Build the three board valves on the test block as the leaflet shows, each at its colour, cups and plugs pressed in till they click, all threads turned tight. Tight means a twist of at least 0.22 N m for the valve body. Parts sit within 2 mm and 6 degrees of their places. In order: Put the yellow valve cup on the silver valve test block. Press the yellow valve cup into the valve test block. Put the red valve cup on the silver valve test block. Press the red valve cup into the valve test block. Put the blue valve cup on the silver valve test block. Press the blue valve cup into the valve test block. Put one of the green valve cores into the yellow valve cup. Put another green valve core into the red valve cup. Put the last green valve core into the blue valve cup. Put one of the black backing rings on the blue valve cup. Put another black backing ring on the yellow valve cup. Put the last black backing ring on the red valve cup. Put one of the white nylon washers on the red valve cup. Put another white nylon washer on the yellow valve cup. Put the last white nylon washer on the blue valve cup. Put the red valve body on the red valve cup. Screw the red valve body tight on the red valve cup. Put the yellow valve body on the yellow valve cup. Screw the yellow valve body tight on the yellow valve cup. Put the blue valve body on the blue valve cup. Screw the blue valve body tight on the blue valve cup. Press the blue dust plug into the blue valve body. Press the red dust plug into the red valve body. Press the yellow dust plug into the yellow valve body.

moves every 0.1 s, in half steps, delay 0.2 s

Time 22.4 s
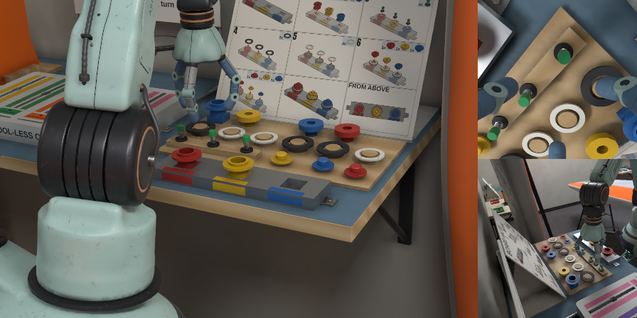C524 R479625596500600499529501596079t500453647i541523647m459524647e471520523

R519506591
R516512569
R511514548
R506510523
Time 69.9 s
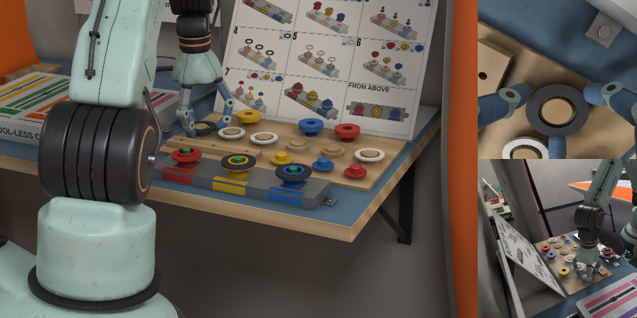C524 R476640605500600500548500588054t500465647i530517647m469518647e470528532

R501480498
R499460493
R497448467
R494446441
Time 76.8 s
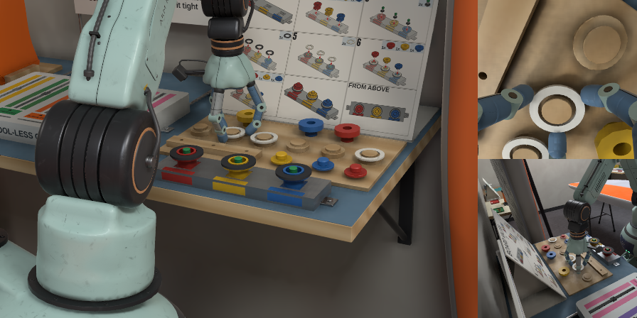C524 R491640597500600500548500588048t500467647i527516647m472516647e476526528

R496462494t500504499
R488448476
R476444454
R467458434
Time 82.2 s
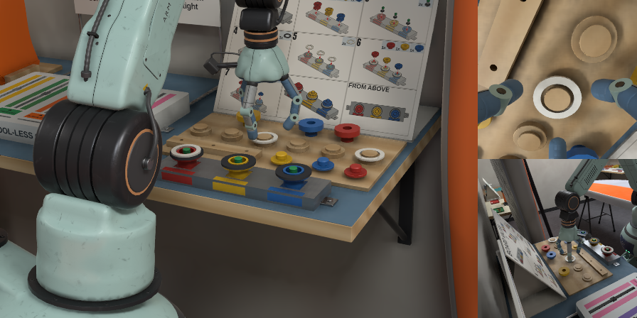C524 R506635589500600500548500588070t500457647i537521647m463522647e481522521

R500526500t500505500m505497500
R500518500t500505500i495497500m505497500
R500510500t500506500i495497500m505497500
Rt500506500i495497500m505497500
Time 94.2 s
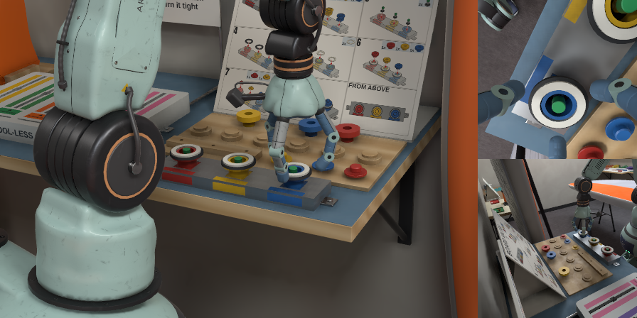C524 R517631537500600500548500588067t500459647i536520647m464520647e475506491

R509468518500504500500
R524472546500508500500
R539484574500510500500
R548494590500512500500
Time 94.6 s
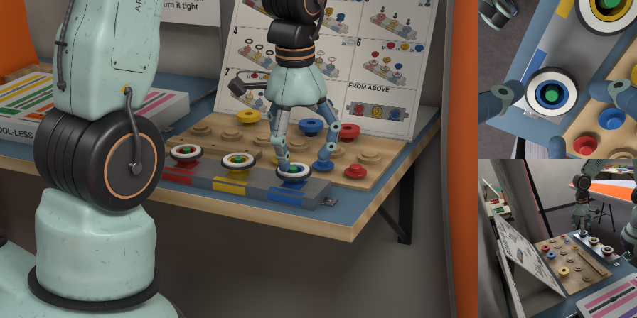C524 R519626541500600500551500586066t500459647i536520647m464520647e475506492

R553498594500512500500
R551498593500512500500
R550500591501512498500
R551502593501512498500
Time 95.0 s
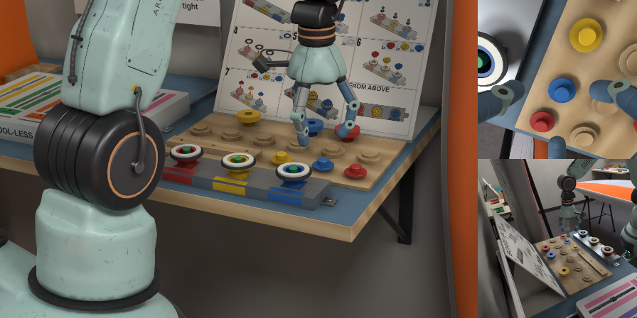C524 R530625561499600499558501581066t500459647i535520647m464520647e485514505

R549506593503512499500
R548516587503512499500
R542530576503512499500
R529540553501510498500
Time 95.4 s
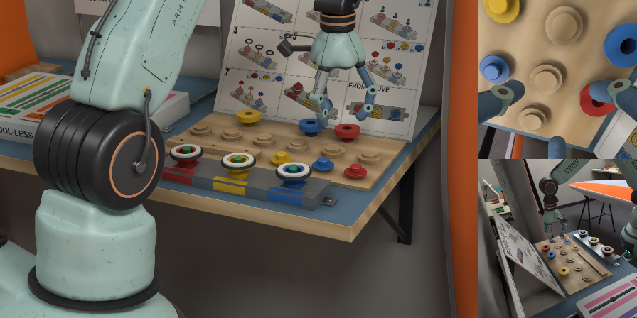C524 R541627581500600499565501576066t500459647i535520647m464520647e493526518

R515540528
R504524509
R500508500502500501500
hold
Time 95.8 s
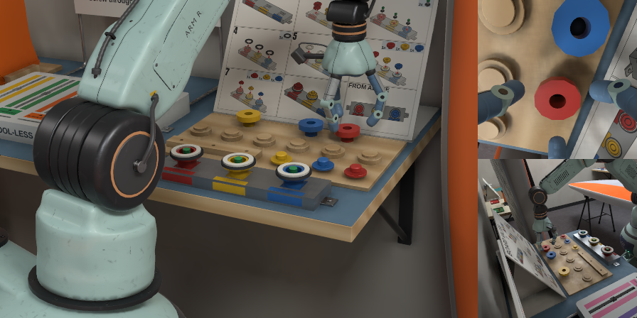C524 R545634588500600499569500573066t500459647i535520647m464520647e498534525

hold
R500508500t500506500i496498500m505497500
R498516499
R498518499t500506500i496498500m505497500
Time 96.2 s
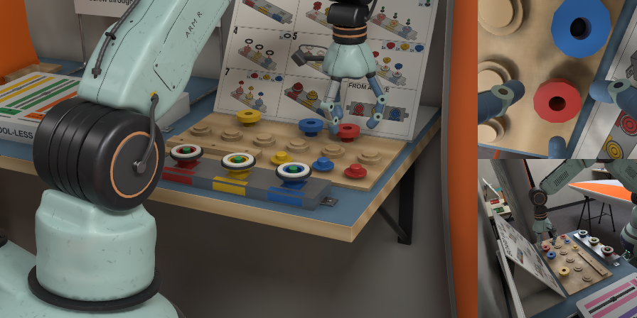C524 R544636588500600500569500573062t500461647i534520647m466519647e498534525

R500512500t500506500i496498500m505497500
R500506500t500506500i496498500m505497500
Rt500506500i496498500m505497500
R500502500t500506500i496497500m505497500
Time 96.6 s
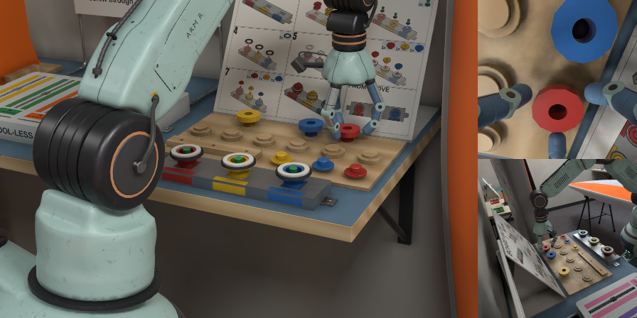C524 R544638588500600500569500573051t500468647i530517647m471516647e498535525

Rt500506500i496497500m505497500
Rt500506500i496497500m505497500
Rt500502499i499499500m503498499
Rt500508497i491495497m510494496
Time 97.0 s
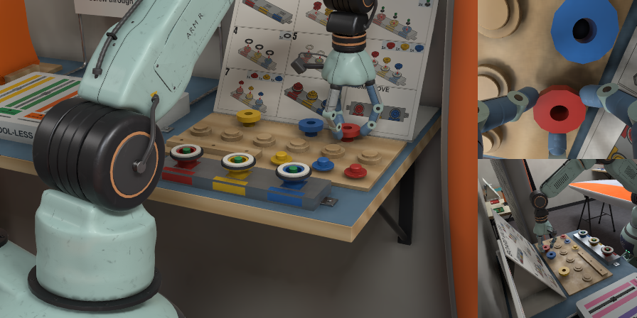C524 R544638588500600500569500573042t500473648i527515647m475515648e498535525

Rt500514494i483490492m518489491
Rt500518492i478488489m522487488
R500496500i479488490m521487489
R498478499500496500500
R490456497500488500500i480489491
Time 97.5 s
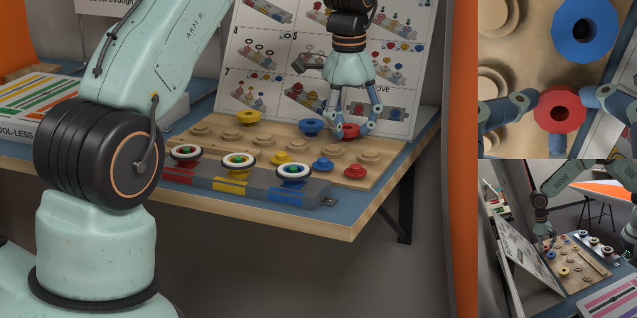C524 R544638588500600500569500573039t500474646i526515646m477514646e498535525

R470440489500478500500
R446440479500470500500
R425456471500464500500
R412478466500462500500
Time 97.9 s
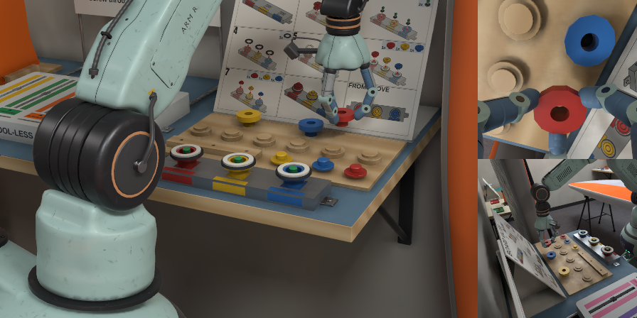C524 R536625585500600500554500584039t500475646i525515646m477514647e493527520

R409492467500464500500
R407498466499464502500
R406500463497462501500
R406500463497462501500
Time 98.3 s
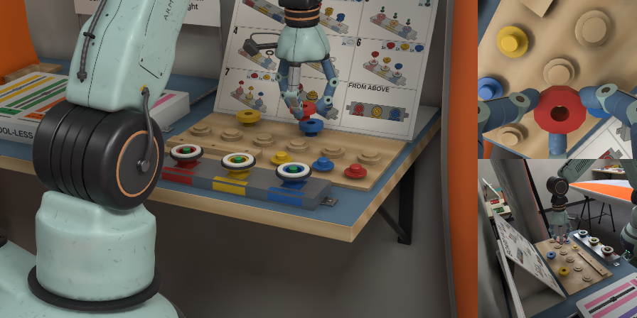C524 R519624579500600501532499595039t500475646i525515646m477514647e482516512

R405500465499464502500
R408500464499464502500
R408500464499462502500
R405500465499462502500
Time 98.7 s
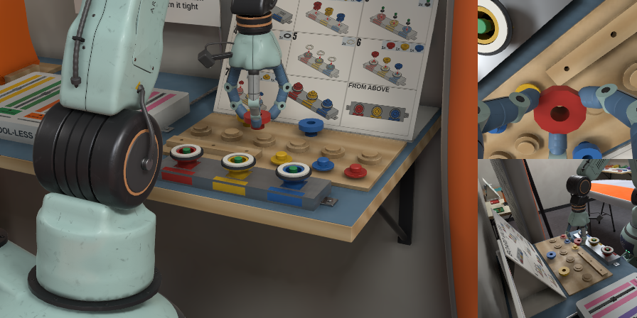C524 R496624570501600500501500600039t500475646i525515646m477514647e474510503

R409502467500464500500
R415504468499468502500
R432508474499478502500
R452512480499486502500
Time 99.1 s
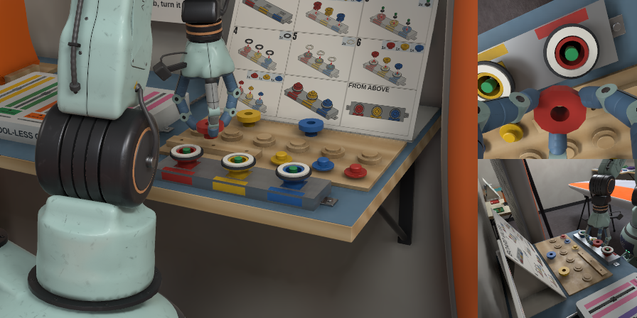C524 R477624563501600500476500597039t500475646i525515646m477514647e468506496

R476508490
hold
hold
hold
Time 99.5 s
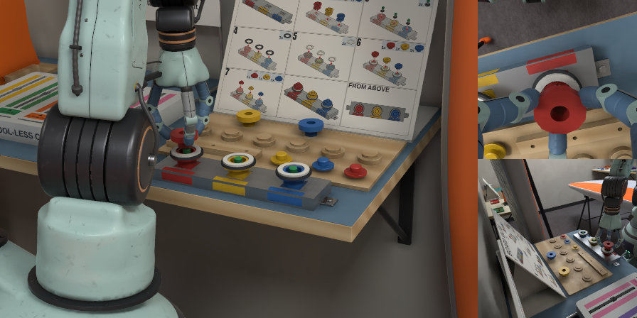C524 R472626561500600500472500596039t500475646i525515646m477514647e467506495

hold
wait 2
R503506499
R504512497
R504512497
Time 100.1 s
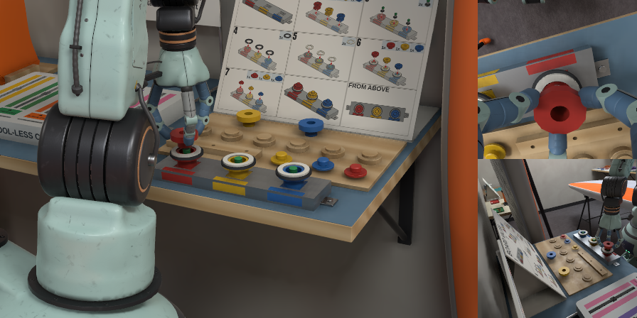C524 R472626561500600500472500596039t500475646i525515646m477514647e467506495

R501510498
R500508500
R499508502
R500508500
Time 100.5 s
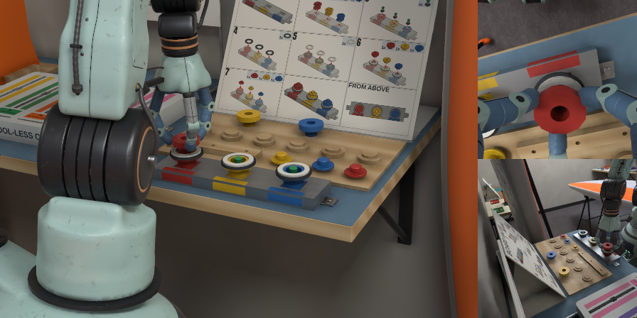C524 R473628561500600500472500596039t500475646i525515646m477514647e467506496

R500508500500504500500
R500504500500520500500
R498502499500540500500i479489491m520486490
R498502499500568500500
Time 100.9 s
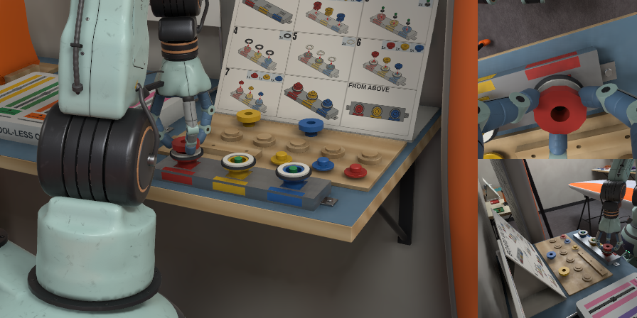C524 R472630561500600500482500598039t500475646i526515646m477514646e468506497

R498502499500592500500
R498502499500602500500
R498502499500604500500
R497502501500604500500
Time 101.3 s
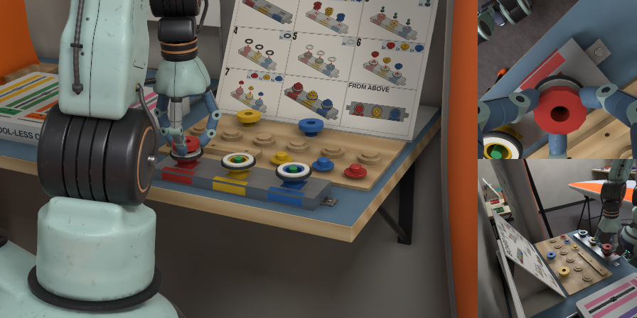C524 R472630560500600500538500593039t500475646i526515646m477514646e467506497

R497502501500604500500
R497502501500604500500
R499502502500606500500
R499502502500604500500
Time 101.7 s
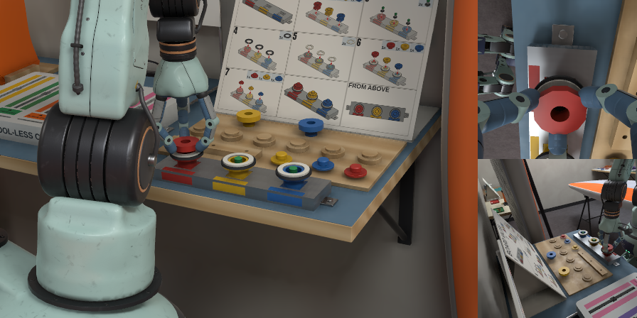C524 R472630561500600500592500540039t500475646i525515646m477514647e467506497

R499502502500604500500
R499502502500604500500
R501502503500604500500
R501502503500604500500
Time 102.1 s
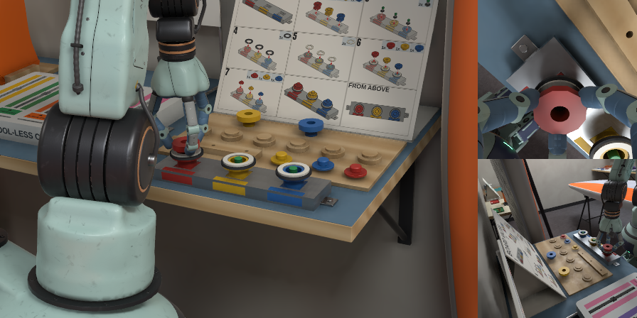C524 R471630561500600500594500465039t500475646i525515646m477514646e467506498

R501502503500606500500
R501502503500606500500
R501502503500598500500
R502502501500562500500
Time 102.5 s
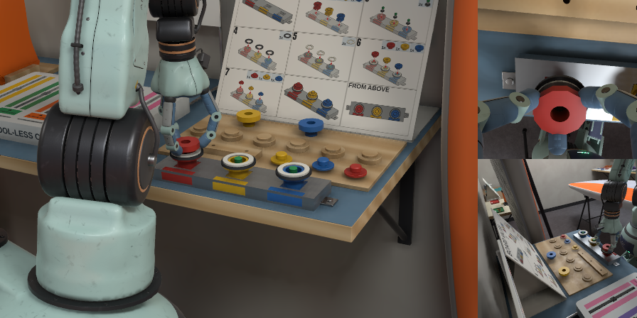C524 R471630561500600500535500406039t500475646i525515646m476514647e467507498

R502502501500524500500
hold
hold
Rt500512496i484491494m516489493
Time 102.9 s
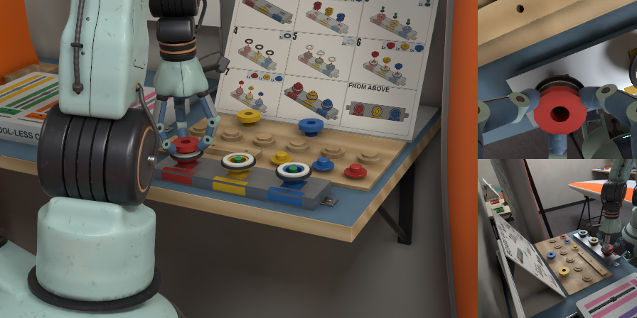C524 R472630562500600500517500401039t500475646i525515646m476514647e467507498

R500502500500498500500t500504498i494497498m506496498
R500502500500496500500t500499500i501500500m499500500
R500502500500492500500t500497500i503502500m498502500
R500502500500476500500t500495500i504502500m496503500
R500502500500452500500t500491500i507504500m494504500
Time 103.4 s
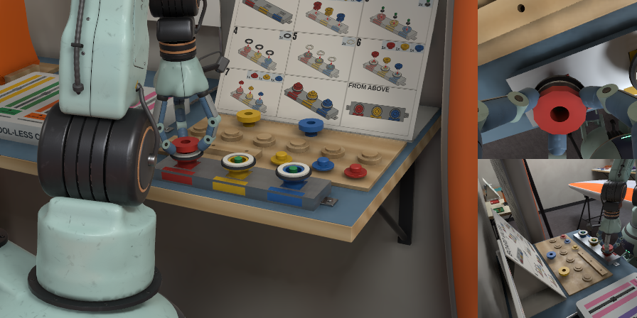C524 R472630562500600500520500402043t500472646i527516646m474515647e467507498

R500500500500424500500t500493500i505502500
R500498500500404500500t500496500i501500500m497501500
R500498500500396500500
R500500500500396500500
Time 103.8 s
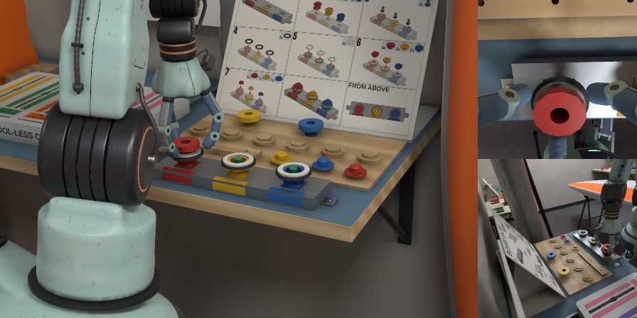C524 R472630561500600500566500425057t500464647i532519646m469518647e467507498

R500500500500394500500
R500500500500394500500
R502498501500394500500
R503498499500392500500
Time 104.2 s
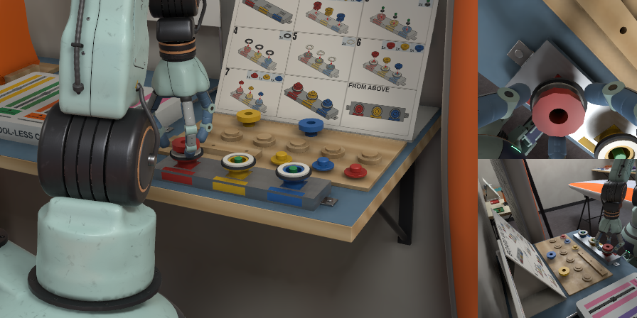C524 R472630561500600500600500494056t500464647i531518646m469518647e467507498

R501500498500396500500
R500500500500394500500
R500500500500394500500
R500500500500394500500
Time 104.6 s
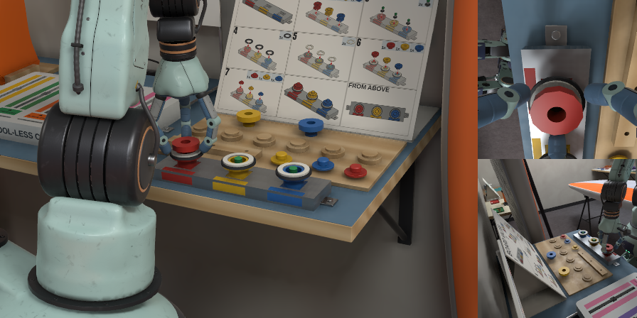C524 R472630561500600500574500567056t500464647i531518646m469518647e467507498

R500500500500394500500
R500498500500396500500
R500498500500396500500
R500500500500394500500
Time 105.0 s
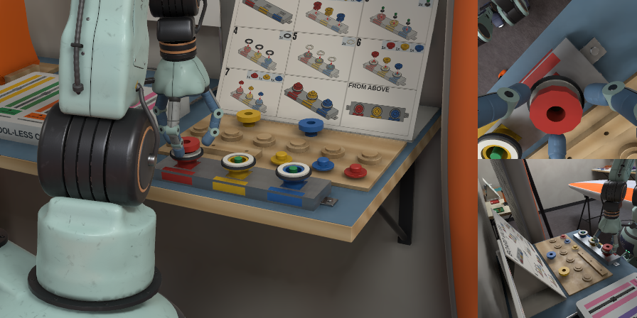C524 R472630561500600500504500600056t500464647i531518646m469518647e467506498

R500500500500392500500
R500500500500394500500
R500500500500394500500
R501500498500392500500
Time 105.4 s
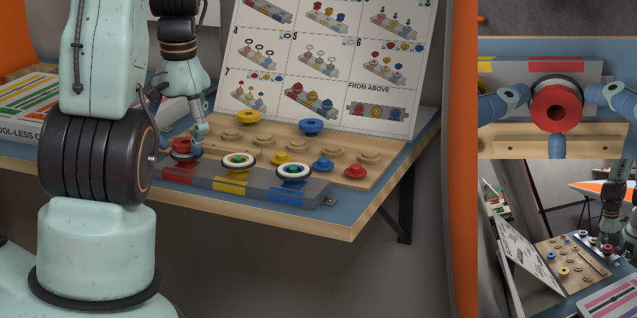C524 R472630561500600500432500573056t500464647i531518646m469518647e467506497

R501498498500394500500
R500498500500394500500
R500500500501394498500
R500500500501394498500
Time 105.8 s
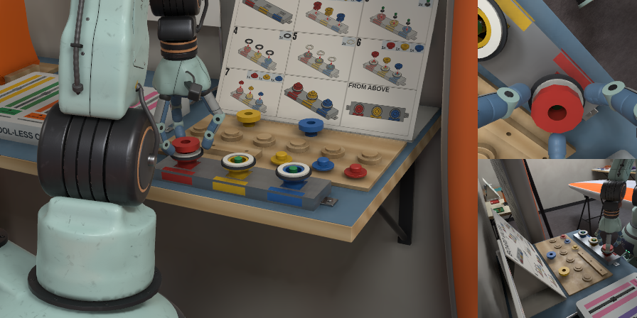C524 R472629561499600500400500502056t500464647i531518646m469518647e468506497

R500500500500392500500
R500500500500394500500
R500500500500396500500
R500498500500402500500
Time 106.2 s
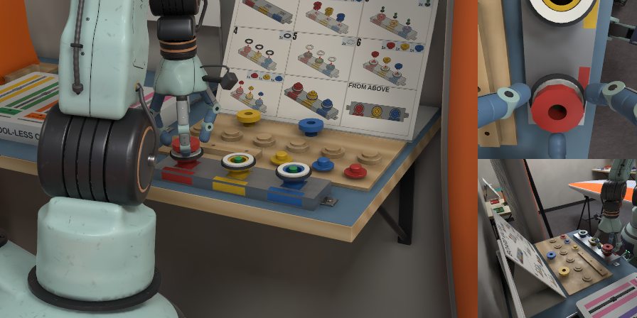C524 R472629561500600500429500430056t500464647i531518646m469518647e467506497

R500498500500436500500
R500500500
hold
R500500500500500500500
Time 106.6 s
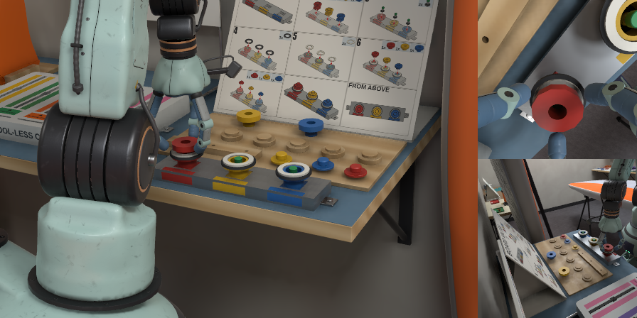C524 R472629561500600500469500405056t500464647i531518646m469518647e467506497

hold
Rt500505500i496498500m505497499
R500500500500502500500
R500500500500504500500t500505500i496498500m505497500
Rt500505500i496498500m504498500
R500500500500502500500t500505500i496498500m504498500
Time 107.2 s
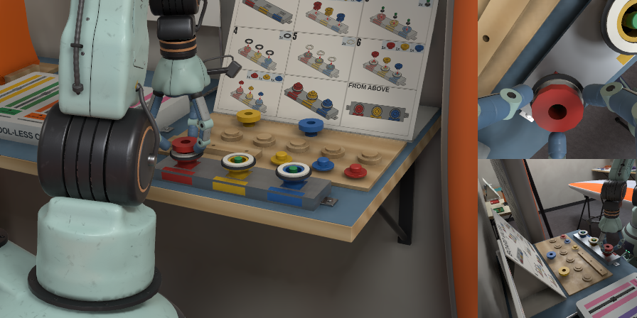C524 R472629561500600500468500405048t500469647i528516646m473516646e467506497

R500500500500504500500t500505500i497498500m504498500
R500500500500508500500t500501500i499499500m501499500
R500502500500522500500t500507497i492495497m509495496
R501502498500540500500t500513494i484491493m516490492
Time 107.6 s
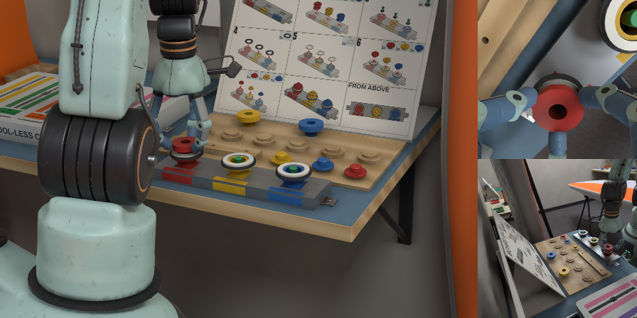C524 R472629561500600500464500407042t500472647i526515647m475515647e467506497

R501500498500570500500t500517493i479489490m520487490
R500500500500594500500
R500500500500604500500
R500500500500606500500
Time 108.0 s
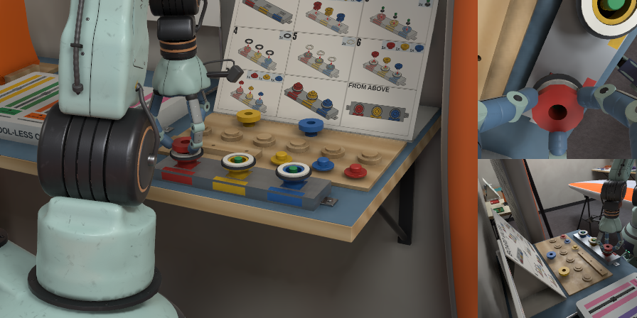C524 R472629561500600500431500427039t500473646i524514646m476514646e467506497

R500500500500606500500
R500500500500606500500
R500500500500606500500
R500500500500606500500
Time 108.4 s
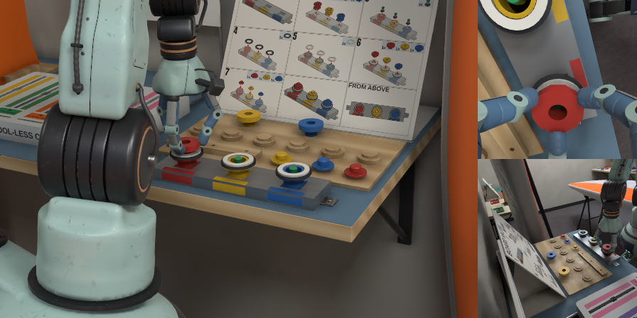C524 R472629561500600500400500498039t500473646i524514646m476514646e467506497

R500500500500606500500
R500500500499608502500
R500500500499606502500
R500500500500606500500
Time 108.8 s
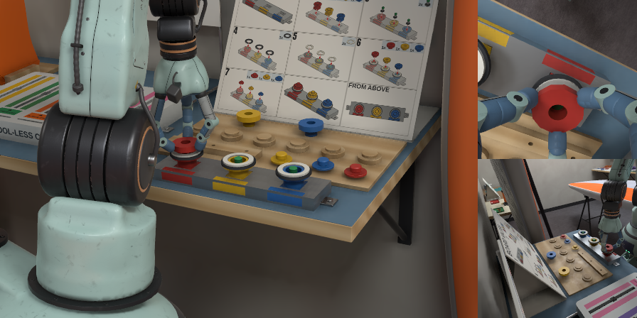C524 R472630561500600500429500570039t500473646i524514646m476514646e467506497

R500500500500604500500
R500500500500608500500
R500500500500608500500
R500500500500608500500
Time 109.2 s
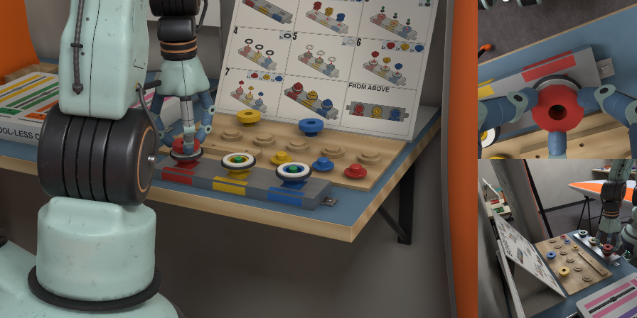C524 R472630561500600500500500600039t500473646i524514646m476514646e467506497

R500500500500606500500
R500500500500606500500
R500500500500608500500
R500500500500606500500
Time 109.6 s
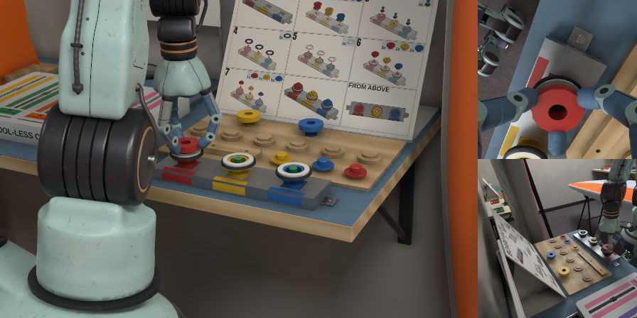C524 R472630561500600500572500570039t500473646i524514646m476514646e467506497

R500500500500608500500
R500500500500608500500
R500500500500608500500
R500500500500606500500
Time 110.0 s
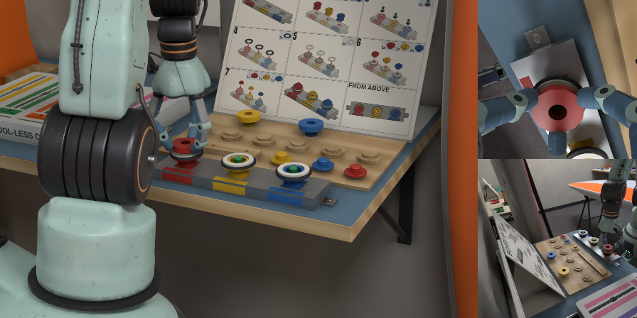C524 R472630561500600500600500497039t500473646i524514646m476514646e467506498

R500500500500608500500
R500500500500608500500
R500500500500606500500
R500500500500600500500
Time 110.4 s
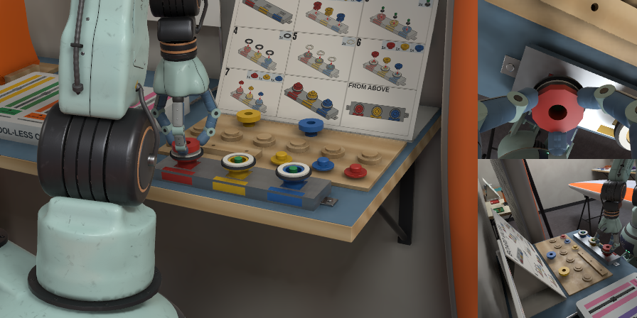C524 R472630561500600500568500426039t500473646i524514646m476514646e468506497

R500500500498562499500
hold
hold
hold
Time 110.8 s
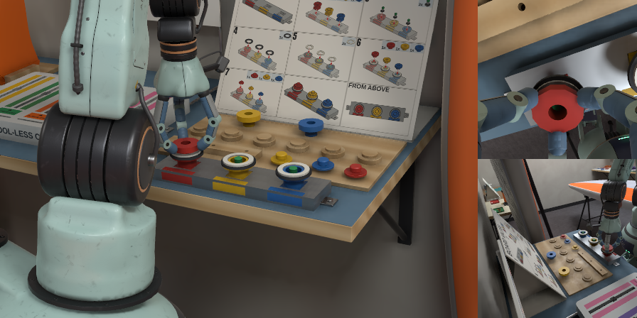C524 R472630561500600500517500401039t500473646i524514646m476514646e467507498

Rt500508497i490495496m510493496
R500498500500498500500t500501500i499500500m501500500
R500498500500496500500t500498500i502501500m498501500
R500500500500492500500t500496500i503502500m497502500
R500500500500476500500t500494500i505503500m495503500
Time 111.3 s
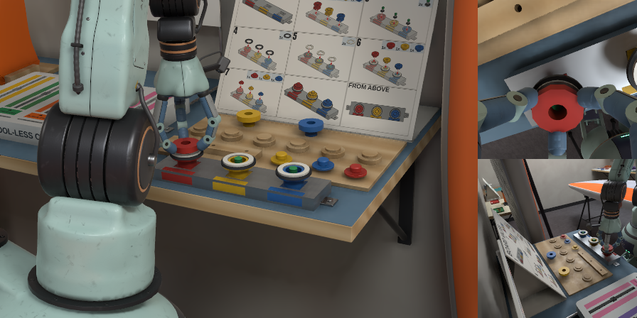C524 R472630561500600500518500402042t500472647i525515646m475514646e467507498

R500500500500452500500t500494500i505503500m495503500
R500500500500424500500i503502500
R500500500502404501500
R500500500502396501500
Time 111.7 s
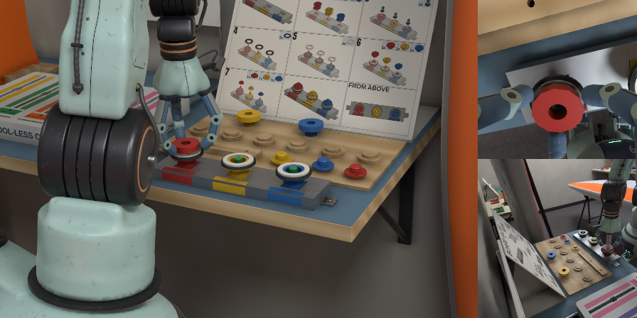C524 R472630561500600500550500414054t500465647i530518646m470517646e467507498

R500500500500396500500
R500500500500394500500
R500500500500394500500
R503500499500394500500
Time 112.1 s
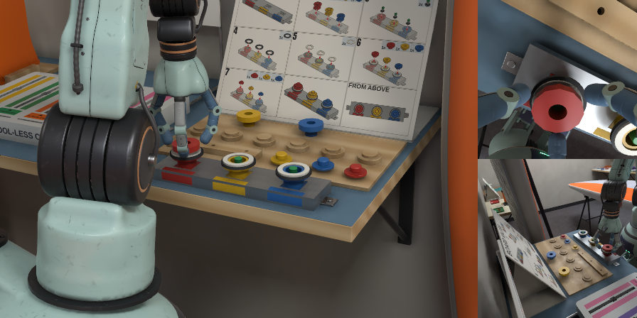C524 R472630561500600500594500465055t500464646i530518646m469518646e467506497

R500500500500394500500
R500500500500394500500
R500500500500394500500
R500500500500394500500
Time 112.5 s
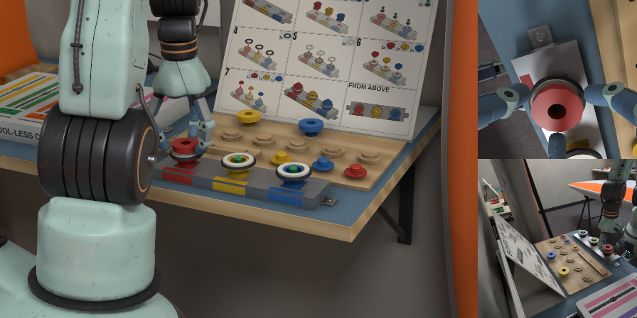C524 R472630561500600500586500551055t500464646i530518646m469518646e467506497

R500500500500394500500
R500500500500392500500
R500500500500392500500
R500500500500394500500
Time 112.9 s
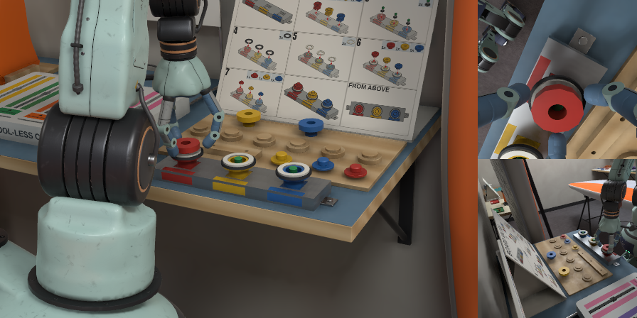C524 R472630561500600500533500594055t500464646i530518646m469518646e467506497

R500500500500396500500
R500500500500394500500
R500500500500394500500
R500500500500396500500
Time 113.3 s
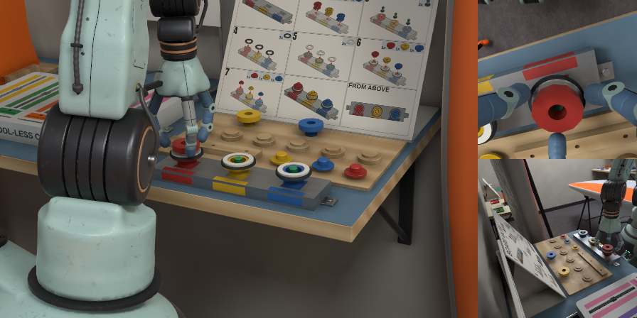C524 R472630561500600500455500589055t500464646i530518646m469518646e467506497

R500500500500396500500
R500500500500394500500
R500500500500392500500
R500500500500394500500
